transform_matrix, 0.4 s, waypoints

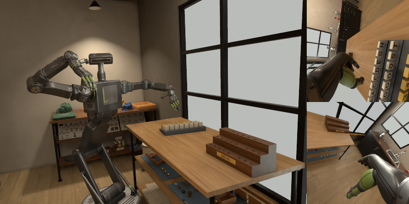R 303 -386 466, 0 0 -100, 100 0 0, 96, tips 15 -12 123, 21 106 124, 4 106 125, -13 107 122, -28 104 102. L 459 440 196, 50 12 -86, -23 97 0, 19, tips 15 -23 125, 15 -70 125, 6 -44 75, -10 -40 66, -21 -39 59. Base. Camera 1347 -1269 566, -55 82 -15, 84 55 -6
right matrix: -0.001 1.000 0.000 0.303 1.000 0.001 0.000 -0.386 0.000 0.000 -1.000 0.466; gripper: 0.096; thumb: 0.015 -0.012 0.123; index: 0.021 0.106 0.124; middle: 0.004 0.106 0.125; ring: -0.013 0.107 0.122; little: -0.028 0.104 0.102
left matrix: -0.836 -0.233 0.496 0.459 -0.199 0.972 0.122 0.440 -0.511 0.003 -0.860 0.196; gripper: 0.019; thumb: 0.015 -0.023 0.125; index: 0.015 -0.070 0.125; middle: 0.006 -0.044 0.075; ring: -0.010 -0.040 0.066; little: -0.021 -0.039 0.059
base: 0.000 0.000 0.000

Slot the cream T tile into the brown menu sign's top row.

right matrix: 0.000 1.000 0.000 0.302 1.000 0.000 0.001 -0.387 0.001 0.000 -1.000 0.466
left matrix: -0.794 -0.584 0.169 0.398 -0.583 0.810 0.059 0.391 -0.172 -0.052 -0.984 0.162; thumb: 0.015 -0.024 0.125; index: 0.015 -0.070 0.126; middle: 0.006 -0.044 0.074; ring: -0.010 -0.040 0.067
